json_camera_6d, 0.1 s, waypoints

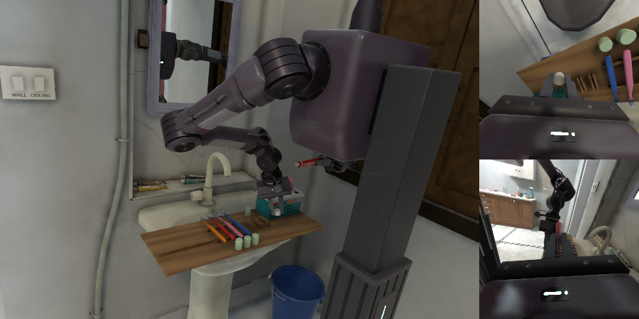R 288 9 1208, -82 8 -56, -51 -55 66, 9. L 132 179 1129, 18 87 47, -98 18 5, 21. Base. Camera 623, 11 -94 -31
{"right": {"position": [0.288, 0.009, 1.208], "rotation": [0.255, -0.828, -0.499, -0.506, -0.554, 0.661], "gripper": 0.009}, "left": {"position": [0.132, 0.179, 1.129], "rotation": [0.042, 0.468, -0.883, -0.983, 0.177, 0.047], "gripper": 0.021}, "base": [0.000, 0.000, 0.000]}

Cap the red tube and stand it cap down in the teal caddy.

{"right": {"position": [0.288, 0.009, 1.208], "rotation": [0.250, -0.831, -0.496, -0.509, -0.549, 0.663], "gripper": 0.008}, "left": {"position": [0.136, 0.117, 1.120], "rotation": [0.492, 0.370, -0.788, -0.656, 0.753, -0.055], "gripper": 0.000}, "base": [0.000, 0.000, -0.001]}
